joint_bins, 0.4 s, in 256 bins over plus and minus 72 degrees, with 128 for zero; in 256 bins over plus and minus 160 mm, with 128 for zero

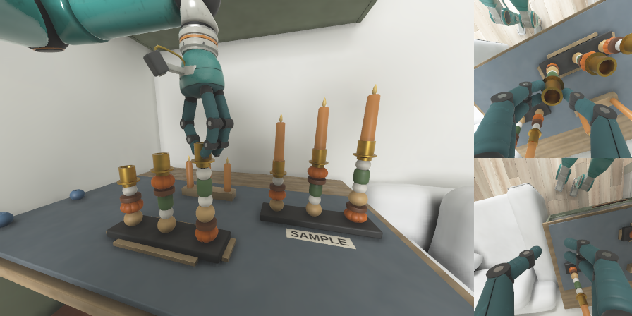R joints 127 56 -78 110 -63 91 150, 391 -70 294, 1 -1 -100, -36 93 -1, 34, tips 0 -26 146, 12 25 147, -12 25 147. L joints 70 101 -37 135 -70 91 150, 322 309 211, 0 0 -100, -6 100 0, 26, tips 0 22 145, 12 -21 147, -12 -22 146. Torso joints 449. Base. Head 46 11. Camera 170 67 246, 68 70 -19, 72 -70 0

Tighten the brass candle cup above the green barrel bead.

128 128 128 128 128 128 128 69 128 128 128 128 128 128 128 128 128 127 127 130 128 128 129 103 48 128 128 128 128 127 128 128 130 128 128 128 128 128 128 128
